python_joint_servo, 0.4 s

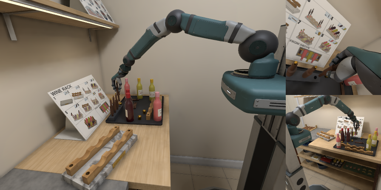R joints 19 63 64 16 0, 766 -220 164, 0 0 -100, 95 -32 0, 15, tips 15 32 124, 21 62 125, 4 62 125. Torso joints 772. Base. Camera 306 652 462, 28 -90 -34, -96 -28 -4
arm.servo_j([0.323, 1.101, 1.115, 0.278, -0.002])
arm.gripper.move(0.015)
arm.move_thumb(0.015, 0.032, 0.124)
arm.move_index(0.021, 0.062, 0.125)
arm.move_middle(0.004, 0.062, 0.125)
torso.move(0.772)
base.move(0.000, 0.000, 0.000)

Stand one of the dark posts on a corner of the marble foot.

arm.servo_j([0.311, 0.938, 1.164, 0.392, 0.001])
arm.gripper.move(0.000)
arm.move_thumb(0.016, 0.043, 0.121)
arm.move_index(0.021, 0.054, 0.123)
arm.move_middle(0.004, 0.060, 0.123)
